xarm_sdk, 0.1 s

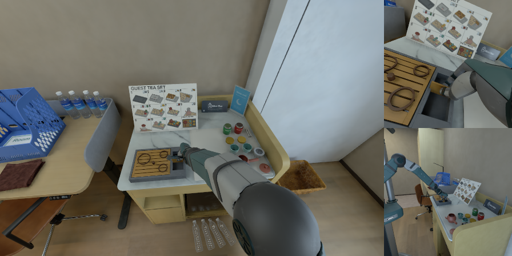R 133 649 56, -29 23 -93, 57 82 2, 0, tips 16 36 124, 18 50 125, 7 45 63. Base. Head 60 45. Camera -19 244 695, 35 62 -70, 87 -50 0
arm.set_servo_cartesian([133.2, 649.5, 56.2, 178.9, -21.7, 145.6])
arm.set_gripper_position(0)
arm.move_thumb(15.7, 35.8, 124.2)
arm.move_index(17.7, 50.1, 125.3)
arm.move_middle(6.7, 44.8, 62.8)
base.move(0.0, 0.0, 0.0)
head.move(60.1, 44.6)

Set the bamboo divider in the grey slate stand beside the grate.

arm.set_servo_cartesian([133.2, 649.7, 50.0, 178.9, -21.8, 145.6])
arm.move_thumb(17.3, 43.5, 122.0)
arm.move_index(18.5, 42.9, 122.6)
arm.move_middle(6.7, 44.9, 62.8)
base.move(-0.1, 0.0, 0.0)
head.move(60.0, 44.6)
